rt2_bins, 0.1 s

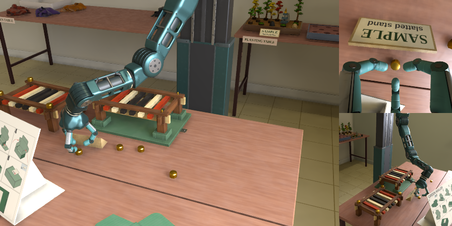R 454 -303 774, 0 0 -100, 33 94 0, 38, tips 0 -28 136, 23 14 136, -24 14 136. Base. Camera 1298 387 1466, -82 -32 -47, -36 93 0

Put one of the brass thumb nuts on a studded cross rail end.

0 128 128 122 127 127 127 189 128 128 128 128 128 128 128 128 128 128 128 128
